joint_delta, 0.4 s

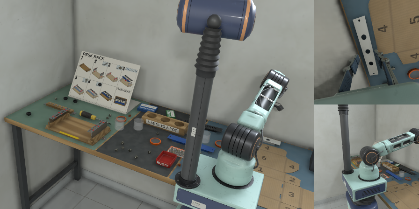R joints 10 68 19 51 -21 59 -82, 726 -26 66, 9 -1 -100, -100 2 -9, 56. Torso joints 427. Base. Camera -982 -76 962, 83 32 -45, 40 -91 9

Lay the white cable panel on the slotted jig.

R499502497506498488504500 B500500500
